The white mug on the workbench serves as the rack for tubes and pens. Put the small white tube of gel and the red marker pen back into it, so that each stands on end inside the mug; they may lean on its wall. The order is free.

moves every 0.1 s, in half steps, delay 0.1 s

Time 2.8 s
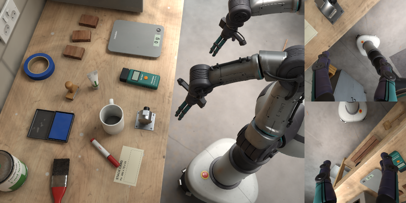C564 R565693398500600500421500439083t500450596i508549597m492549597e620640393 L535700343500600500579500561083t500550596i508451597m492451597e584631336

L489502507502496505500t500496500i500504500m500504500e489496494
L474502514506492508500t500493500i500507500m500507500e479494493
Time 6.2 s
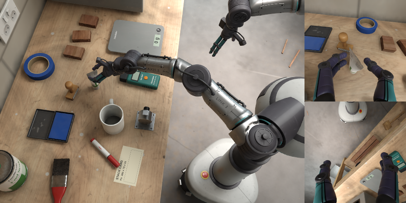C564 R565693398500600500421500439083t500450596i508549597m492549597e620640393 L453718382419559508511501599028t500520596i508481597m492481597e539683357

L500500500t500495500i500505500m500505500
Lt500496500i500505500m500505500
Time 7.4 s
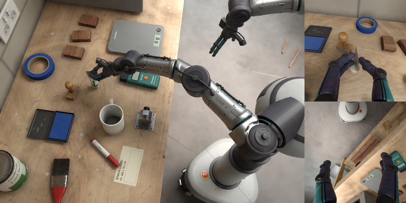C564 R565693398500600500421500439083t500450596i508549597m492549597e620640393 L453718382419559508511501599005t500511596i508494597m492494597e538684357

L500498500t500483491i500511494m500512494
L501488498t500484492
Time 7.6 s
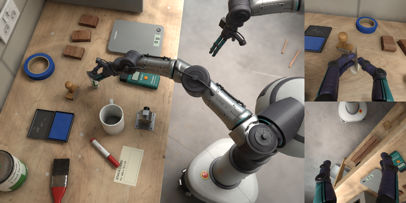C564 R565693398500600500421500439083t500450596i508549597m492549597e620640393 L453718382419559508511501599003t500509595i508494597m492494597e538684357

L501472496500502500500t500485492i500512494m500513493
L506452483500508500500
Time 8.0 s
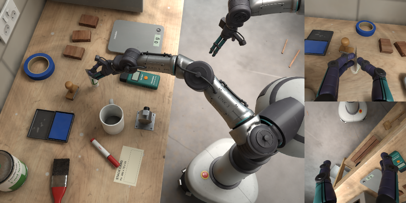C564 R565693398500600500421500439083t500450596i508549597m492549597e620640393 L454710380420559512515501599003t500508595i508494597m492494597e539678357

L524430426497530501500
L533436418496534501500
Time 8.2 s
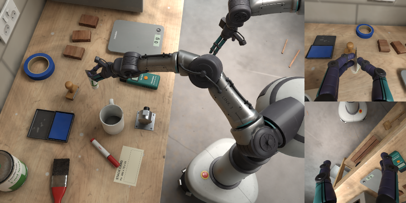C564 R565693398500600500421500439083t500450596i508549597m492549597e620640393 L456703373421558519524501597003t500508595i508494597m492494597e541664354

L536442415496538501500
L537452411497540501500
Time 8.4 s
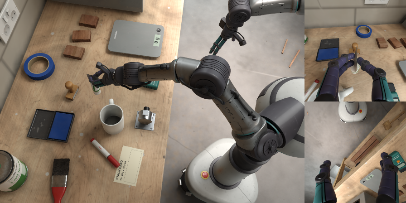C564 R565693398500600500421500439083t500450596i508549597m492549597e620640393 L459696364424558528536503593003t500508595i508494597m492494597e539648339

L535466413497538501500
L528482433497528501500
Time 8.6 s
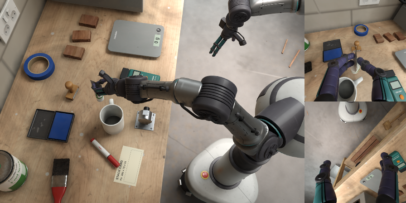C564 R565693398500600500421500439083t500450596i508549597m492549597e620640393 L463691354428558539550504587003t500508595i508494597m492494597e538640320

L518494455498516499500
L512500466498510499500
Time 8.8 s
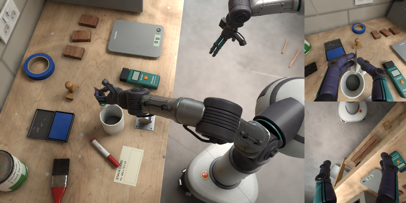C564 R565693398500600500421500439083t500450596i508549597m492549597e620640393 L466690348432558545558505582003t500508595i508494597m492494597e539639307

L511502468499510497500e508498471
L513504469499510497500e512490496
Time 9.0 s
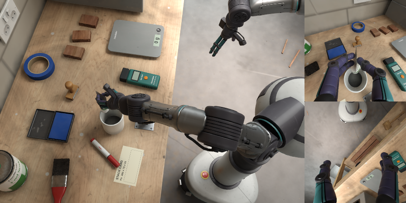C564 R565693398500600500421500439083t500450596i508549597m492549597e620640393 L468690344434559547561505579003t500508595i508494597m492494597e539639303

L512502472500510500500e516484520
L504496482501506504500e512488525
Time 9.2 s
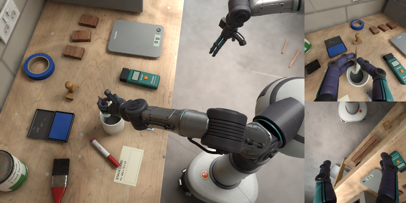C564 R565693398500600500421500439083t500450596i508549597m492549597e620640393 L469691341437560549564504577003t500508595i508494597m492494597e541638301

Le505494515
hold
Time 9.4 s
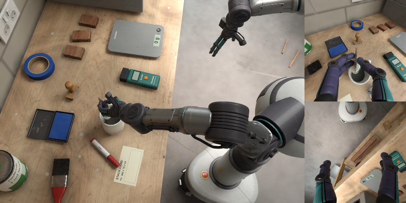C564 R565693398500600500421500439083t500450596i508549597m492549597e620640393 L469690340436558550565505576003t500508595i508494597m492494597e542637304

hold
hold
L502508501
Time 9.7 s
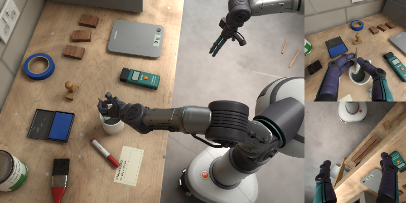C564 R565693398500600500421500439083t500450596i508549597m492549597e620640393 L469691340436559550565505576003t500508595i508494597m492494597e542636305

L504520501e491510484
L504538501e480520474
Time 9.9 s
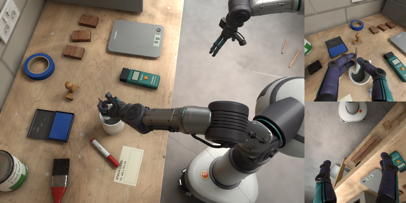C564 R565693398500600500421500439083t500450596i508549597m492549597e620640393 L469691340436559550565505576003t500508595i508494597m492494597e542637304

L506556502500502500500e474524489
L506572502e471522528
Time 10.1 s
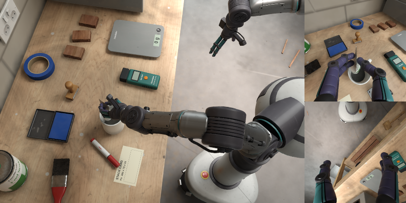C564 R565693398500600500421500439083t500450596i508549597m492549597e620640393 L470695340436558550565505576003t500508595i508494597m492494597e540639301

L502576501
L498564499
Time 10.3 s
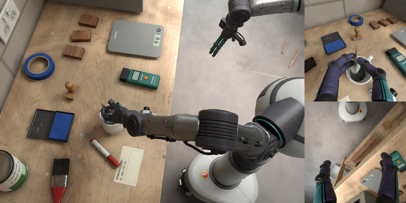C564 R565693398500600500421500439083t500450596i508549597m492549597e620640393 L470703340437559551565505575003t500508595i508494597m492494597e537641304

L499550497
L501534498
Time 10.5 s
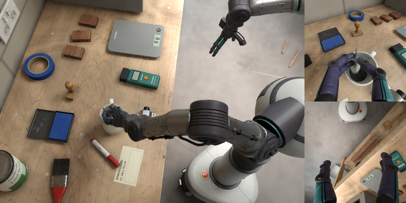C564 R565693398500600500421500439083t500450596i508549597m492549597e620640393 L470710340437559551565505576003t500508595i508494597m492494597e533644309

L502520501
L502510501
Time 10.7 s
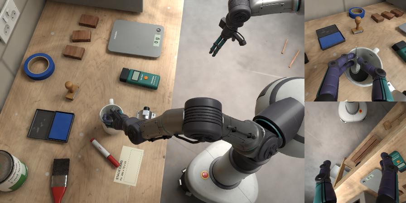C564 R565693398500600500421500439083t500450596i508549597m492549597e620640393 L470714340437559551565505576003t500508595i508494597m492494597e531646311

hold
hold
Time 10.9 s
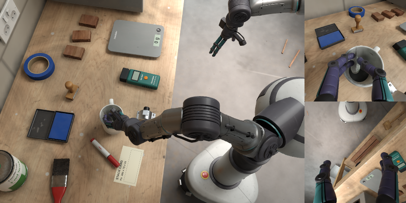C564 R565693398500600500421500439083t500450596i508549597m492549597e620640393 L470716340437559551565505576003t500508595i508494597m492494597e531647311

hold
L500500500t500492497i500506497m500507497
Lt500500501i500501500m500501500
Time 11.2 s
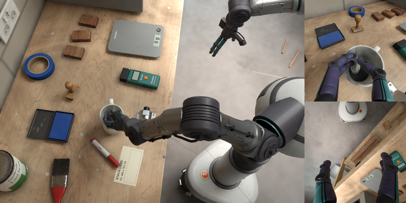C564 R565693398500600500421500439083t500450596i508549597m492549597e620640393 L470716340437559551565505576003t500508595i508494597m492494597e531647311

L500500500t500501500i500499500m500499500
hold
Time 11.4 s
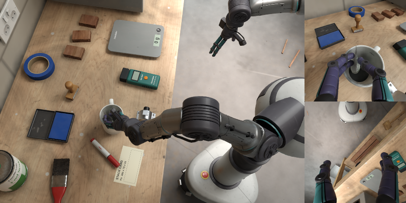C564 R565693398500600500421500439083t500450596i508549597m492549597e620640393 L470716340437559551565505576005t500510596i508493597m492493597e531647311

Lt500501499i500499499m500499499
hold
Lt500502500i500498500m500498500
hold
L500488500t500505500i500494500m500494500
